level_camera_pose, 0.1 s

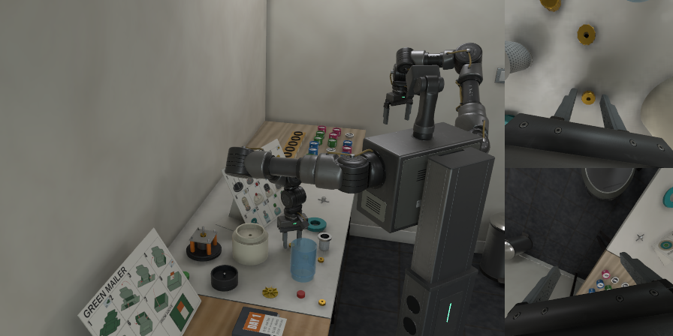R 632 711 2067, 0 100 0, -89 0 -45, 110. L 155 1078 1641, 0 100 0, -97 0 -24, 43. Base. Camera 1092, 0 42 91, 100 0 0
R658678767500600500411500455110 L539770660500600500403500476043 B500500500

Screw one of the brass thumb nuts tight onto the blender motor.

L539770660499600500403499476003
